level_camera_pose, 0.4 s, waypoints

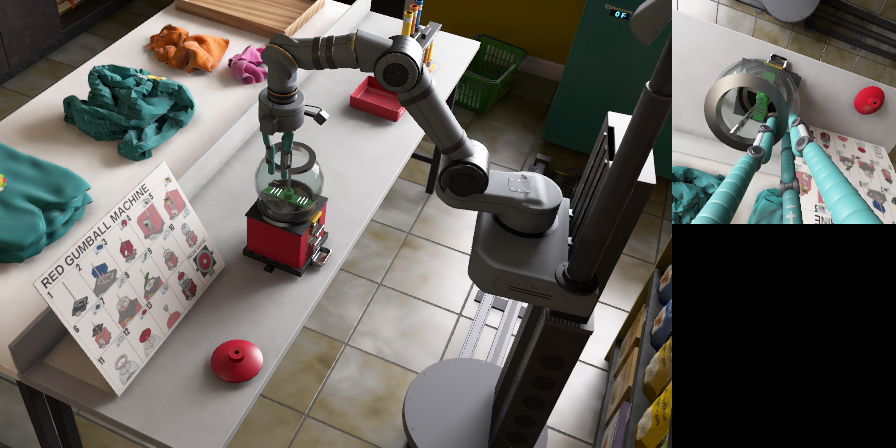R -46 1060 1319, 0 100 1, 59 1 -81, 22. Base. Camera 1362, 5 68 73, 100 -8 0
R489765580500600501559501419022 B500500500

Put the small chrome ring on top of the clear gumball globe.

R489766580500600501559500419013
